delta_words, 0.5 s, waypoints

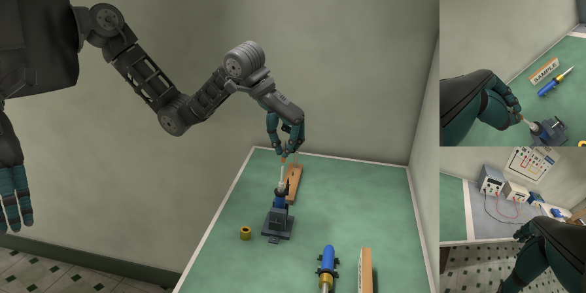R -308 347 529, 0 100 0, 53 0 -85, 96, tips 15 -12 123, 21 106 124, 4 106 125, -13 107 122. L 148 416 846, 2 100 -1, -91 3 42, 0, tips 15 -39 124, 24 -53 125, 6 -54 125, -10 -43 56. Base. Camera 633, 0 43 90, 100 0 0

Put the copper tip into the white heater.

R right 0 L left 1 down 8 away 1 tipnear 1 tipright 1t500492497i500504499m500504498r500500500 B500500500
